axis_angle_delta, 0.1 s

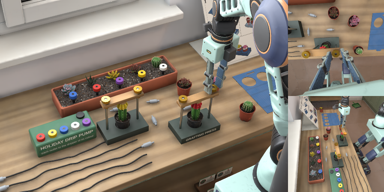R 408 -40 178, 0 1 -100, 19 -98 -1, 35. Base. Camera -477 704 1183, 64 -36 -68, -47 -88 2

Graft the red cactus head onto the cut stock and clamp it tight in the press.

position: 0.0 0.0 0.0; rotation: -0.01 -0.01 1.00 29.7
base: 0.0 0.0 0.0
